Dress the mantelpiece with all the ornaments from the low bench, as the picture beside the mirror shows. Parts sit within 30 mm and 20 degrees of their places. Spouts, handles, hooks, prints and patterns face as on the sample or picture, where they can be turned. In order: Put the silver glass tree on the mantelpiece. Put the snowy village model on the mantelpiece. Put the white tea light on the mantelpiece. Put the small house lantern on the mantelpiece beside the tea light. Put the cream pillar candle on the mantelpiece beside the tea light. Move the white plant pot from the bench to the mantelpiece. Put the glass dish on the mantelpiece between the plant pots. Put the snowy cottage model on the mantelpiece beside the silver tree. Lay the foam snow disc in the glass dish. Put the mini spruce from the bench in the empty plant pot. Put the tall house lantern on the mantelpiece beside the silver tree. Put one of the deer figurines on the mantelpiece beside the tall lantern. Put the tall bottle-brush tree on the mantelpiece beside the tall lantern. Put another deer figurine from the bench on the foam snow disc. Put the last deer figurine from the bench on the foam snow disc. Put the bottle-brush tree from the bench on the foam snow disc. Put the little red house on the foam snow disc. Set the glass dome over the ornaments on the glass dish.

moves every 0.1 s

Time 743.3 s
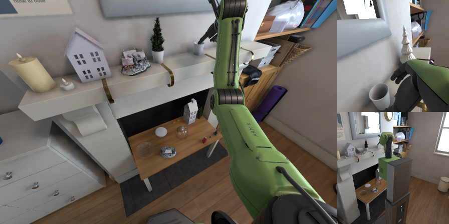C545 R547540417459572556577494564070t515504624i524589625m507589626r490540566e550567329 E486545

R501513462501500493500
R500515460502500492500
R499518459502499492500
R498523457502499492500
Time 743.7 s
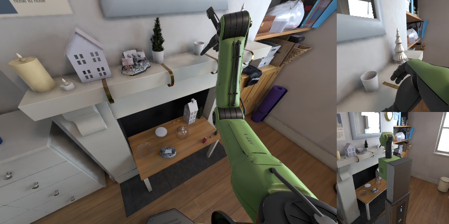C545 R548547400467574559575483563070t515504624i524589625m507589626r490540566e555582324 E486545

R497526456502498491500
R495530458502497490500
R492534460502496490500
R488539465502494490500
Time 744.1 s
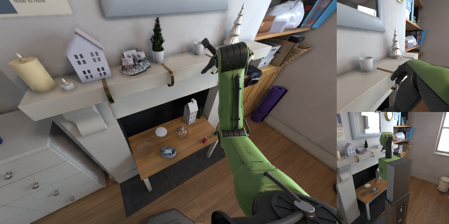C545 R547560381476575561569470565070t515504624i524589625m507589626r490540566e562599314 E486545

R485542471502491490500
R481544478501489490500
R479545483500487491500
R477547488500486491500
